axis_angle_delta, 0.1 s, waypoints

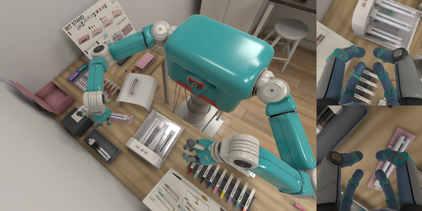R 549 -259 97, 15 -12 -98, -98 -11 -14, 32, tips 0 -23 123, 23 0 123, 0 23 123, -23 0 123. L 426 164 219, 29 -54 -79, -34 -83 44, 22, tips 0 18 123, 18 0 123, 0 -18 123, -18 0 123. Base. Camera 545 188 828, -29 -35 -89, -65 75 -9

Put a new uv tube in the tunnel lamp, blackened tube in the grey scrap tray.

right position: -4.6 -1.9 1.2; rotation: 0.31 0.30 -0.90 21.3; gripper: 3.2; index: 0.0 0.0 0.0; middle: 0.0 0.1 0.0; ring: 0.0 0.0 0.0
left position: 0.0 0.0 0.0; gripper: 2.2; index: 0.0 0.0 0.0; middle: 0.0 0.0 0.0; ring: 0.0 0.0 0.0
base: 0.0 0.0 0.0
